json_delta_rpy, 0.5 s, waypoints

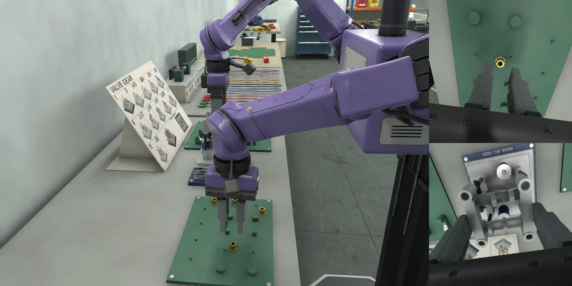R 477 -16 176, 0 -1 -100, 3 100 -1, 86. L 419 343 64, 0 1 -100, 99 -13 0, 24. Base. Camera 379 941 496, 11 -91 -39, -99 -11 -3

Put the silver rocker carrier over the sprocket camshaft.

{"right": {"position": {"x": -1.4, "y": 6.7, "z": -0.6}, "rotation": {"roll": 0.8, "pitch": -0.3, "yaw": 0.1}, "grip": 0.86}, "left": {"position": {"x": -0.1, "y": -0.5, "z": 0.6}, "rotation": {"roll": -0.1, "pitch": -0.1, "yaw": 0.9}, "grip": 0.27}}
